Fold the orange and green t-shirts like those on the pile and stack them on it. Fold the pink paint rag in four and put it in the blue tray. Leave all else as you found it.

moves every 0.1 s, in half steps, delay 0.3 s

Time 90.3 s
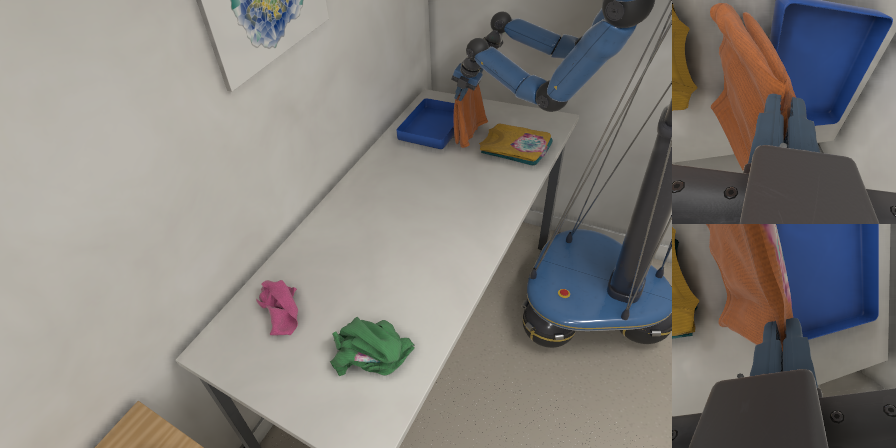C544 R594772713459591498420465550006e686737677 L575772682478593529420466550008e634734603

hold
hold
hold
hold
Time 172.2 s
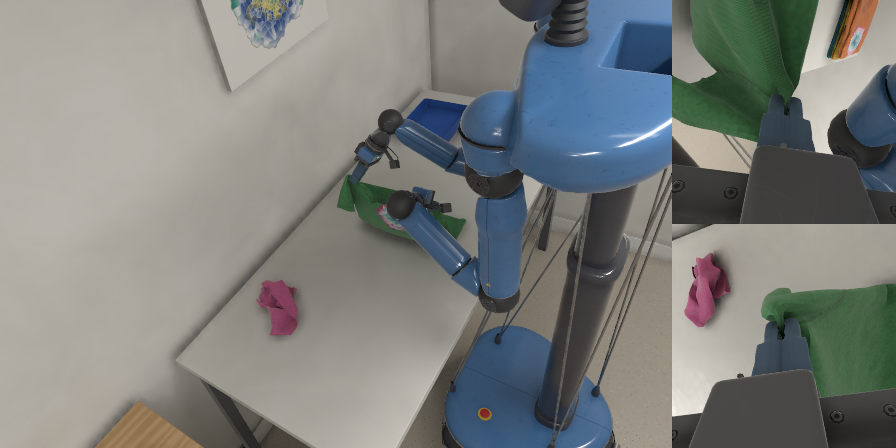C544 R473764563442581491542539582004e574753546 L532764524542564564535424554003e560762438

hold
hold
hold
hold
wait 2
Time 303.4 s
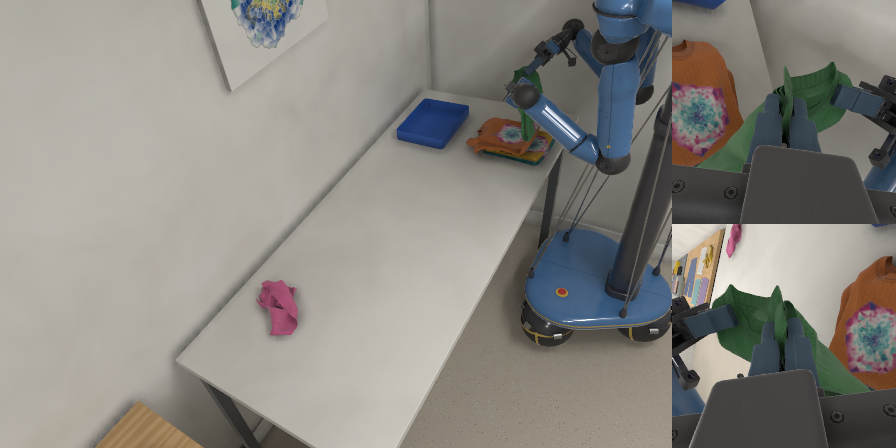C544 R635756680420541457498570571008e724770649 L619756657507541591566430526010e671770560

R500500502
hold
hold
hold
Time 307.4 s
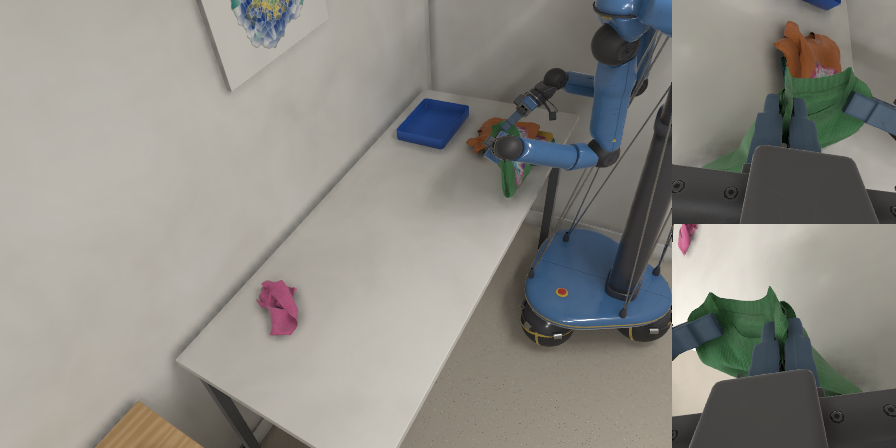C544 R603781632423557471517562577008e724771663 L587781608496556582564438546010e666771571

R454528525494498494500 L454528525496500494500
R456530525495500492500 L456528523496500494500
R460534525495500492500 L460532523495500492500
R462538523493500489500 L460538521493500489500
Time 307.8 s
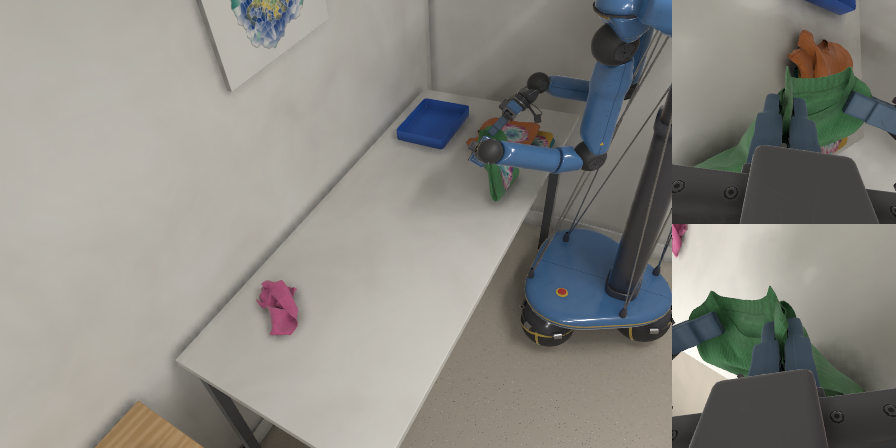C544 R593788637427560467519564574008e714771661 L577788614500559581560435547010e655771570

R464540521491500487500 L462542519491500487500
R464542521491500487500 L462542521491500487500
R462542521491500489500 L462542521493498487500
R464542521493500489500 L464540519493498487500
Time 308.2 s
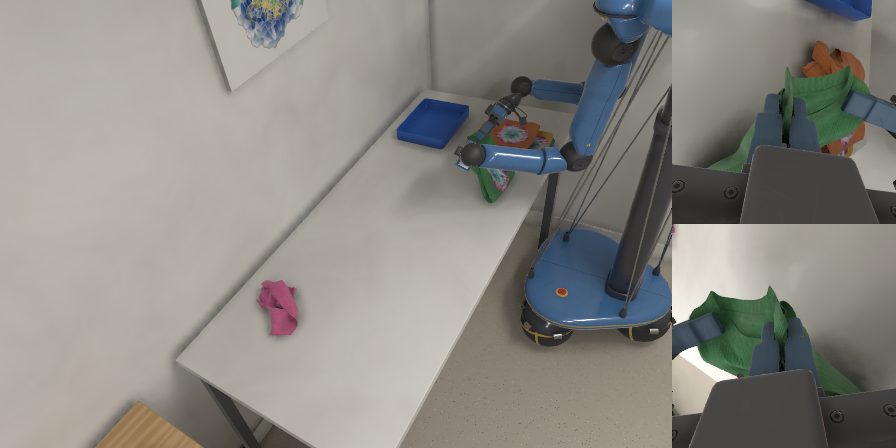C544 R584796642432563464524567570008e703770661 L568796619506562578555433550010e644770570

R468540520493500487500 L467540518493500487500
R470540520491502487500 L469540518493500487500
R473540518491500489500 L471540516491500487500
R473540516491500489500 L473540514491500487500
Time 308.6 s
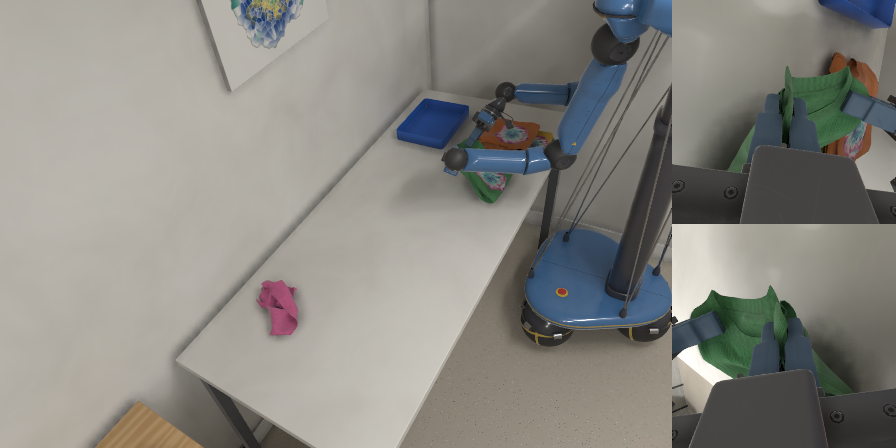C544 R576806647437566459530569566008e692768663 L560806624513565575548430553010e632767572

R473540514491500487500 L473540514493500487500
R475540516491500487500 L473540514493500487500
R481534515495502490500 L479534512495500492500
R485526511496502494500 L485526509494500494500
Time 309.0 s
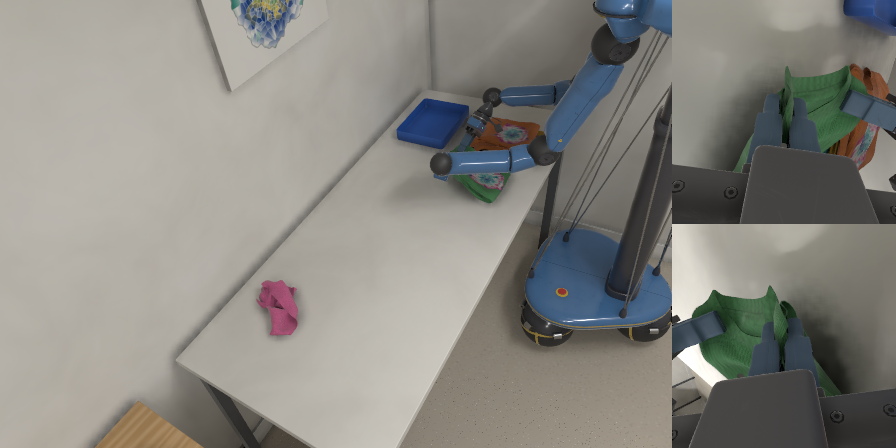C544 R570815650443568454536571561008e681764666 L554815627520568571541429557010e620763575

R487522509496500494500 L487522507494498494500
R489520509496500494500 L487520507496498496500
R494514506 L492514505498500498500
hold
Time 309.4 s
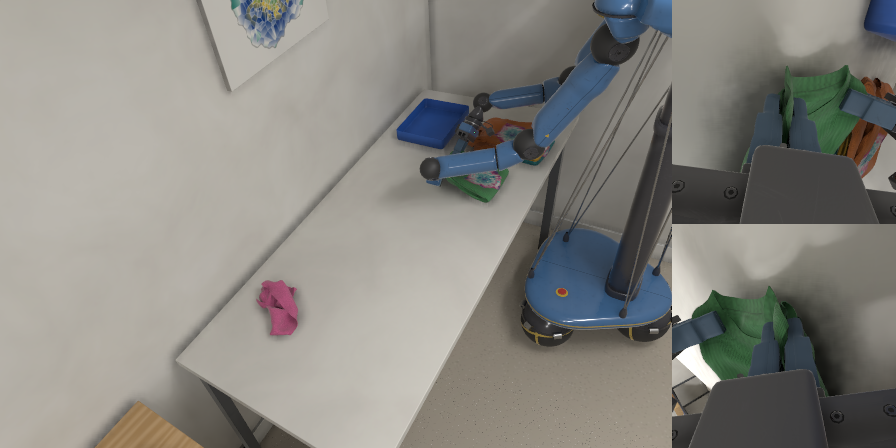C544 R566822653448570451541571558008e673760669 L550822630524569568536428560010e611757577

hold
hold
hold
hold
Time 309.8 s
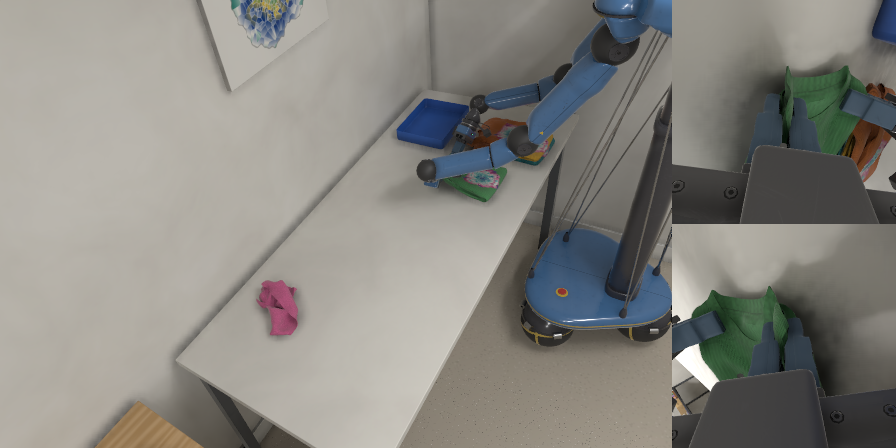C544 R565824654449570451542571557008e670759669 L548824630525569568535428560010e608756578

hold
R500500500498500500516 L500500500498498500515
L500500500500500500500
hold
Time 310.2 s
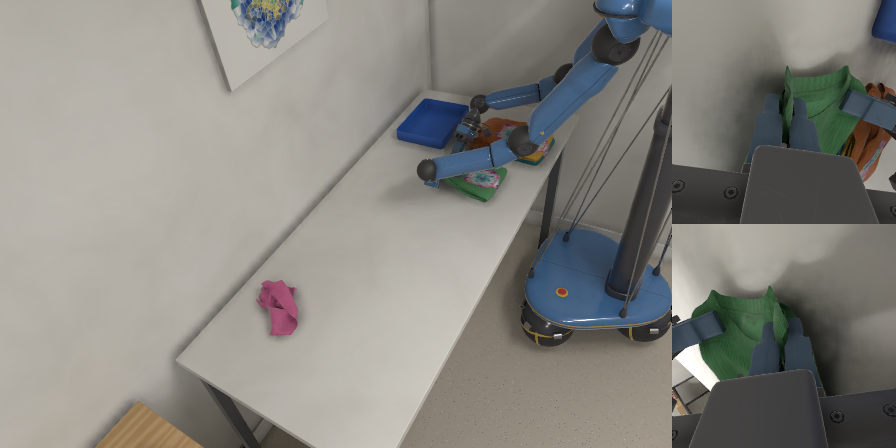C544 R565824654449570451542571557008e670759669 L549824630525569568536428560010e608756578

L500498500
hold
hold
hold
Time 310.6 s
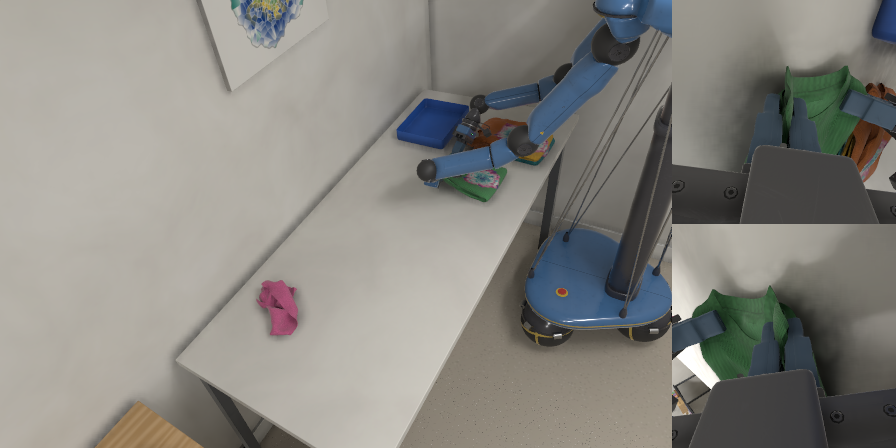C544 R565824654449570450542571556023e670759669 L549824630525569568536428560022e608756578

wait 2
R497498508502500502500 L492498497
R494498522 L480498494502500502500
R494498530504500504500 L472498494502500504500
R494498530504500504500 L470498494502500504500
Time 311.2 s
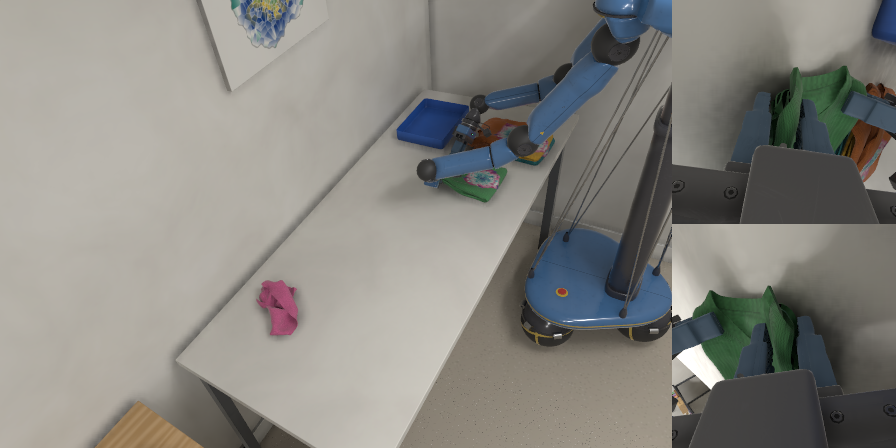C544 R565824654448570450541571557024e670759670 L548824630525569568535428560025e607755578

R498494528504500502500 L472494494502498504500
R500486528504500500500 L477486492500498506500
R504476526506502496500 L483474493494500506500
R508462525511502493500 L488462493490500505500
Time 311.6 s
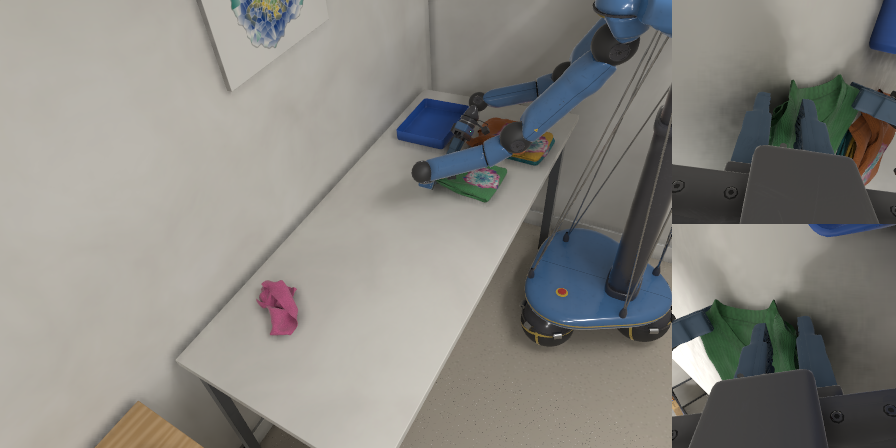C544 R563823661446570452539571559024e669758672 L542823629522569569537428559025e601750578

R514456521513500493500 L496456496488496505500
R519456519513496493500 L506458498488492503500
R527462514516488497500 L521462508490486501500
R537468509518478503500 L541468517492478495500
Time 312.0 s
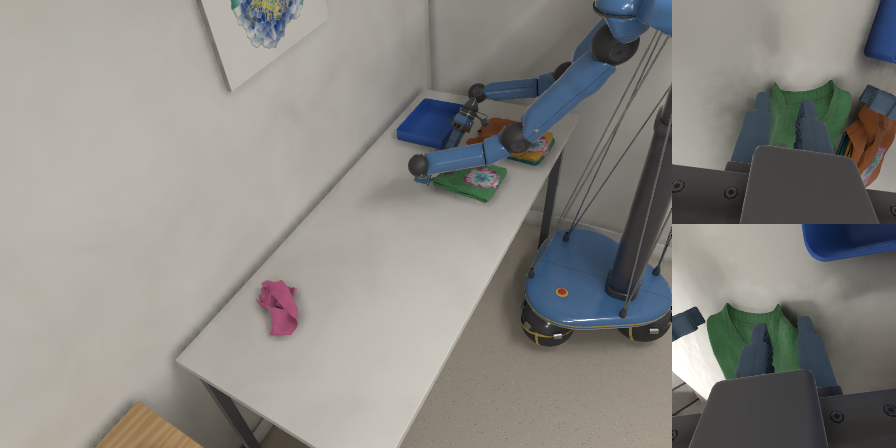C544 R565816666449575458543565563024e672759672 L539816627518574564539434564025e605753578

R544470505520472506500 L552470522495474492500
R544470503522472506500 L554470522495474492500
R542470503520472506500 L554470524494474494500
R542472505520472504500 L554470524495474492500
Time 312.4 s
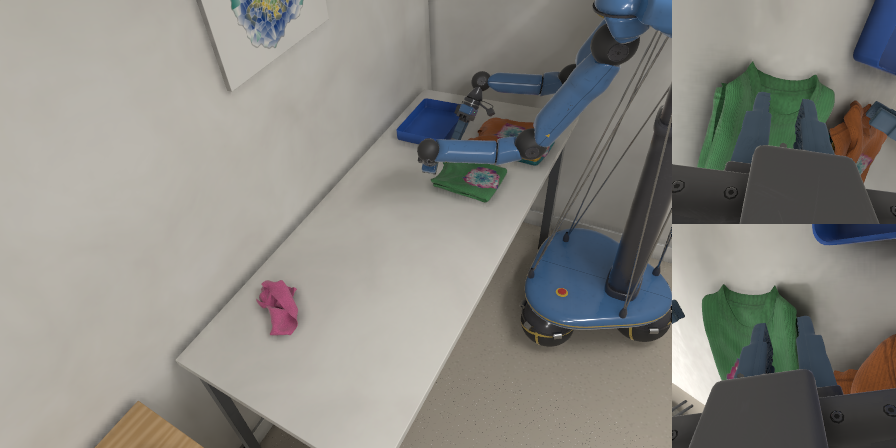C544 R573808669454580461532555577024e677762671 L546808630511578561527438574025e618761578

R542472505520470504500 L554470522495474492500
R542472505520470506500 L552470522495474492500
R544472505520472506500 L552472522495474492500
R542470505522472506500 L554472522495474492500
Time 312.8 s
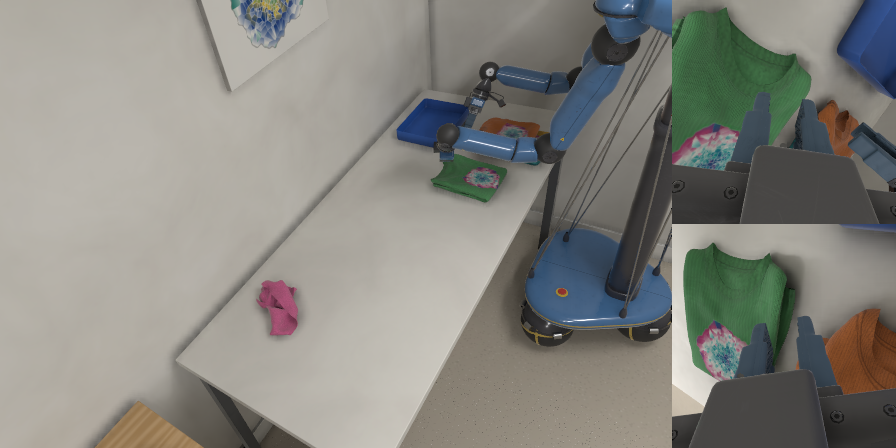C544 R582801670459584465511543590024e682764670 L558801635503581559508441580025e632767578

R548476508522472506500 L559476521494472494500
R557486512520472506500 L563486519494472494500
R565494515520472504500 L567492519495474492500
R567496515520472504500 L569494519495474492500
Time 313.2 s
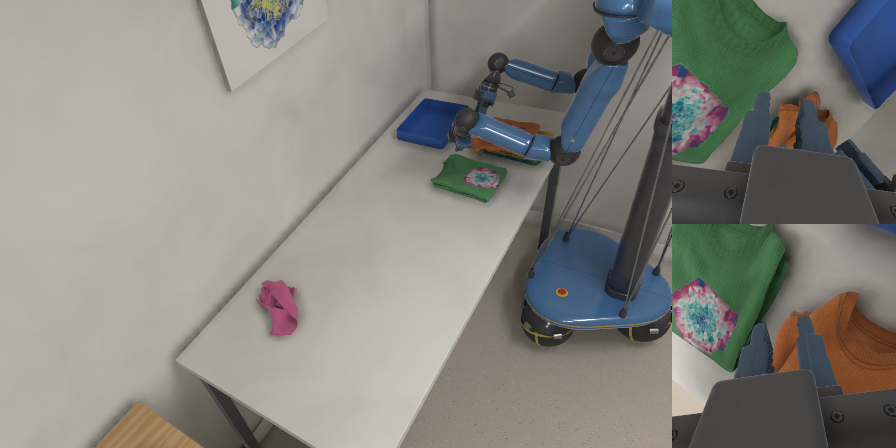C544 R592795671462588470489528596024e688767669 L571795640495584555488445583025e643769576

R565494515520472506500 L567494517495474492500
R565494517520472506500 L567494517495474492500
R565494517520470504500 L569494517495474492500
R565494515522470504500 L569494517495474492500
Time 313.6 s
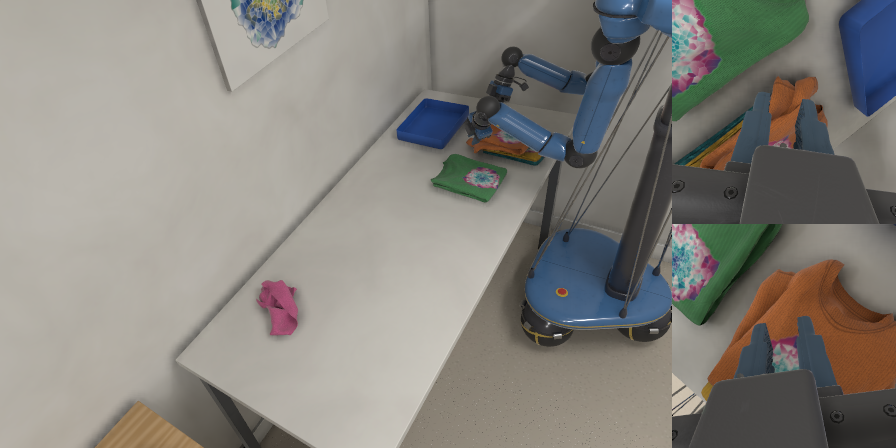C544 R607794675464590476468512594024e699769666 L586794644489586549468450580025e654771573

R565494515522472506500 L567494517494474494500
R565494517520472506500 L569494517494474494500
R565494517520472506500 L569496517495472492500
R565494515520472506500 L569496517495472492500
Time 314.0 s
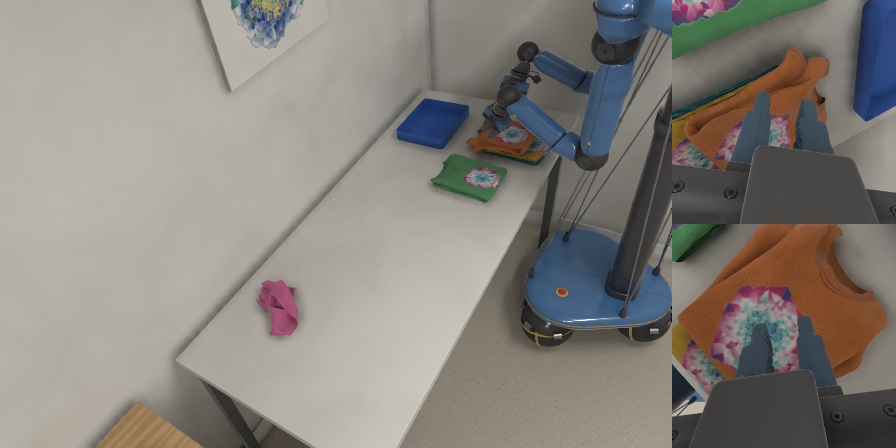C544 R621793678465592483447496585024e710771663 L601792648484589542449456574025e659771568

R565494517522472504500 L569494517495474492500
R563494517522472504500 L569494517495474492500
R563494517520472506500 L569494517495474492500
R565494517520472506500 L569494517495474492500
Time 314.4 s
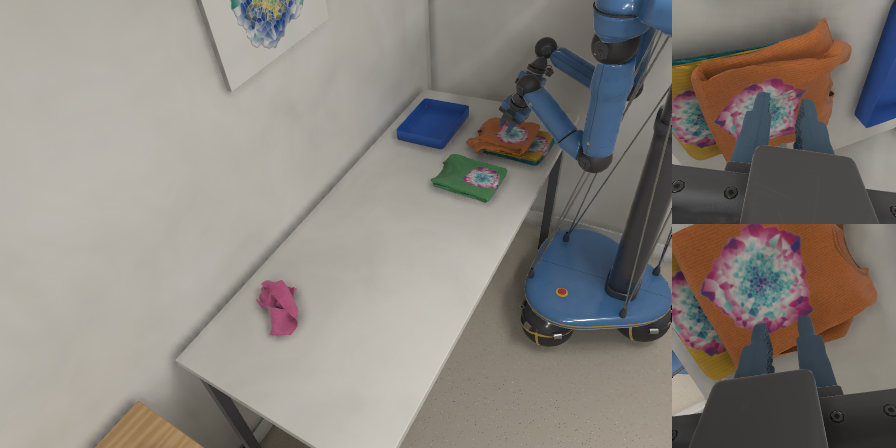C544 R636791682465593490431481570024e723771658 L616791652481592535432462563025e660771566

R547496512516480503500 L549494512496480494500
R520498504 L522498506
R502500500502498500500 L504500502500498498500
hold
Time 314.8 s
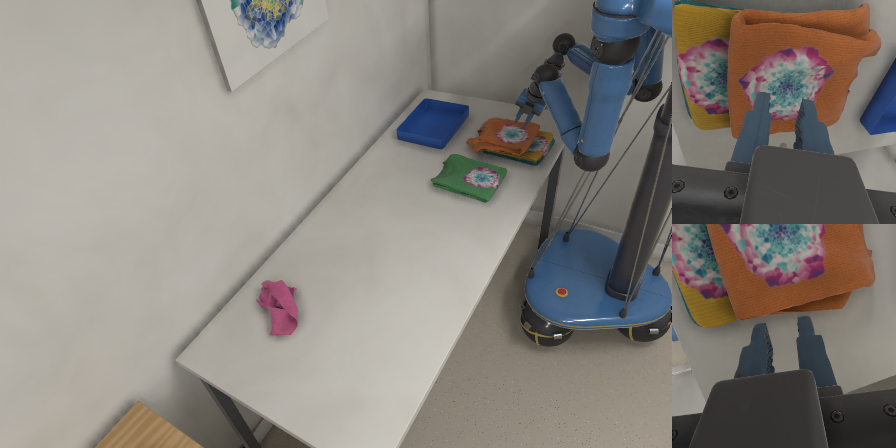C544 R649790685462593496420470552024e733768650 L630790655480594528420468551025e658771569

hold
hold
R486528493495500490476 L486528495493500491476
R469558486490500479500 L471558490485500483500
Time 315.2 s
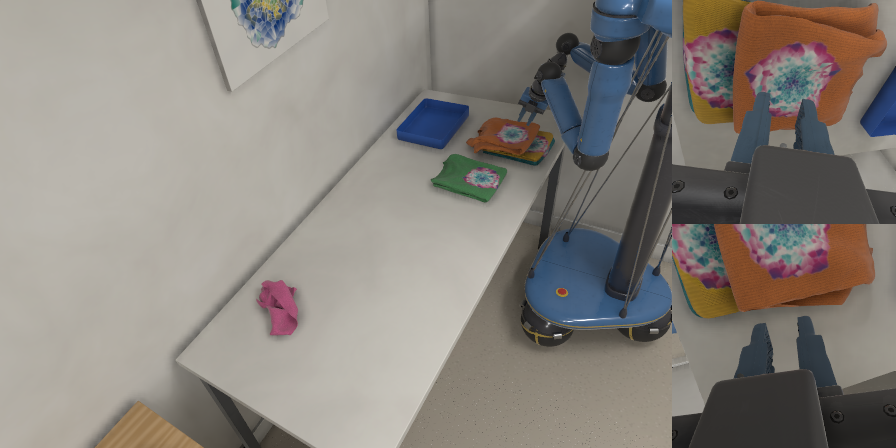C544 R649790685462593497419469551024e734768650 L630790655481594528419469550025e658771570

R461568483488500475500 L463570489481500481500
R463566485490502477500 L463568491483500481500
R471560488491502483500 L472562494487500485500
R483554491495500490500 L484556495491500489500
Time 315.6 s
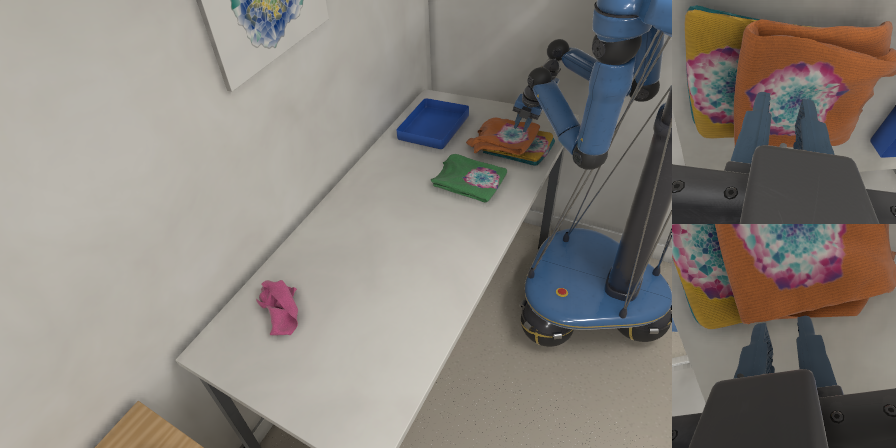C544 R644800683474596491416483552018e727770655 L626800653490598519417482552025e657771572

R494546494498500494500 L494546496
R500538498 L500538498
R502528500 L502530498
R500520500 L500522500
